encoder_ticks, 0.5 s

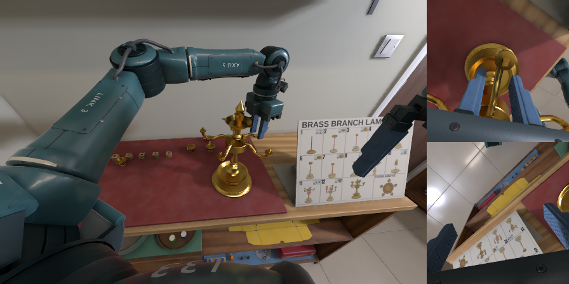R joints 139 43 -100 115 -48 97 -109, 320 -148 343, 0 0 -100, 0 100 0, 110. L joints 111 19 -103 74 -70 89 12, 531 81 226, 2 -1 -100, -66 -75 -1, 30. Torso joints 346. Base. Head 26 37. Camera 108 38 488, 72 35 -60, 44 -90 0
3632,2532,906,3352,1505,3150,810,110,3316,2263,875,2893,1255,3059,2183,30,346,0,0,2048,2342,2471

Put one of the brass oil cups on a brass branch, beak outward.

3632,2532,906,3351,1505,3150,810,110,3360,2253,884,2832,1285,3115,2271,62,346,0,0,2048,2342,2471
